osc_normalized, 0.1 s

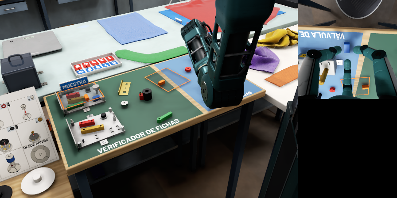R 141 -311 928, 0 0 -100, 96 27 0, 33, tips 0 -25 152, 21 12 153, -21 12 152. Base. Camera 105 513 1479, 26 -77 -58, -96 -27 -6

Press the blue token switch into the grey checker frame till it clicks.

[0.006, -0.002, -0.035, 0.000, 0.000, 0.000, 0.55, 0.000, 0.000, 0.000, 0.000, 0.000, 0.000, 0.000, 0.000, 0.000, 0.000, 0.000, 0.000]
